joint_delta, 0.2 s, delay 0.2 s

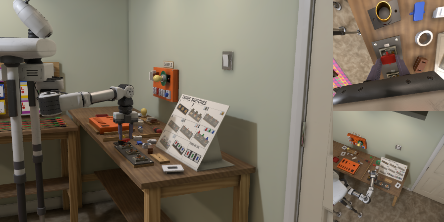R joints 82 93 -83 120 -84 95 -71, 626 -158 922, 0 0 -100, 94 33 0, 39. Torso joints 608. Base. Camera 688 -1881 1348, 8 98 -17, 100 -8 1

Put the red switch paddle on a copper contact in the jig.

R499495490500490494501496 B500500500
